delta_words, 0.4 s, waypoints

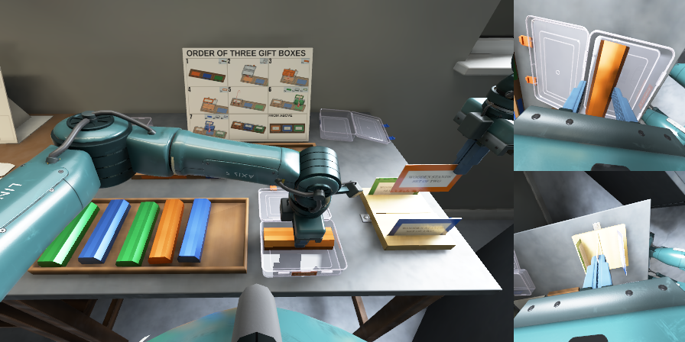R 405 305 339, 0 100 0, 2 0 -100, 1. L 90 434 277, 1 99 17, 2 17 -99, 48. Base. Head 0 43. Camera 477, 0 68 73, 100 0 0

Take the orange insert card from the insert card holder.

R up 5 tipaway 0 L up 6 away 1 cw 1
